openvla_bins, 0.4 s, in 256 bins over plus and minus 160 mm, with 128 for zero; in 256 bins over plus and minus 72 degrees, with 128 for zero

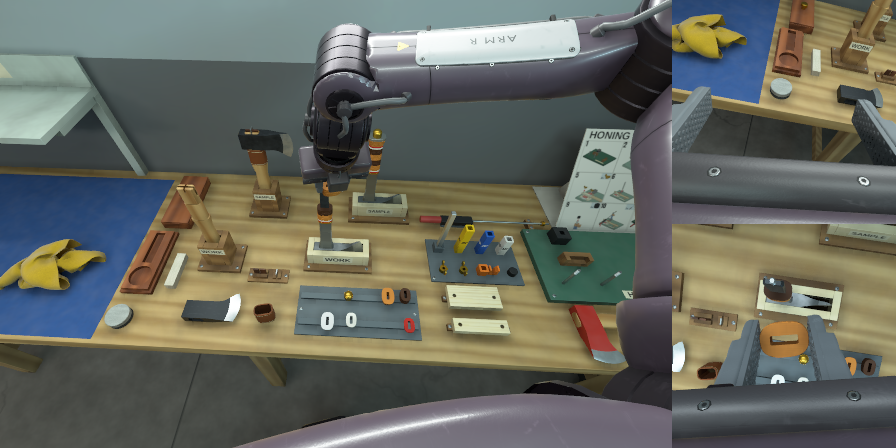R -10 -76 598, -7 26 96, 98 -14 11, 35. L -574 272 364, 4 -46 89, 99 -7 -8, 110. Base. Head -13 52. Camera 760, 0 -62 -79

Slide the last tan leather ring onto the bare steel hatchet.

116 104 151 127 141 144 71 128 128 128 128 128 128 255 128 128 128 128 128
